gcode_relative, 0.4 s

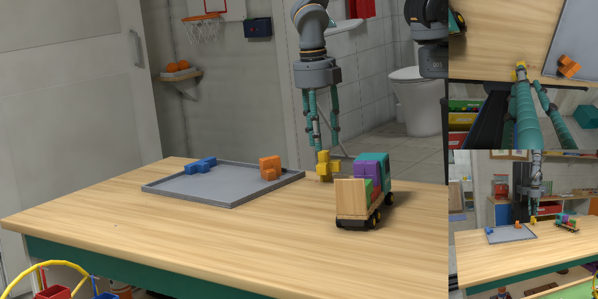R 500 -162 102, 0 0 -100, 76 -65 0, 49. Base. Camera 1923 867 533, -70 -67 -23, -66 74 -12

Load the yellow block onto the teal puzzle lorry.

G91 G1 X3.6 Y0.3 Z-20.0
